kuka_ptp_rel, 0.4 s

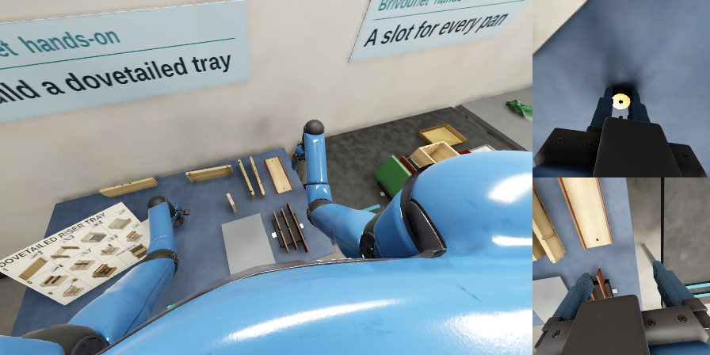R joints 17 23 91 0 -113 -17, 539 -357 236, 0 0 -100, 0 -100 0, 94. L joints 13 22 51 0 -73 49, 533 321 16, 0 0 -100, 88 -48 0, 26. Torso joints 845. Base. Camera 97 -21 937, 51 -17 -84, -31 -95 0

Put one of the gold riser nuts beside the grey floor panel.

R: PTP_REL {A1 0.03, A2 -0.03, A3 0.05, A4 0.01, A5 -0.01, A6 -0.02}
L: PTP_REL {A1 -0.38, A2 -1.32, A3 4.51, A4 -0.04, A5 -3.21, A6 0.39}
L: GRIP(0.0)
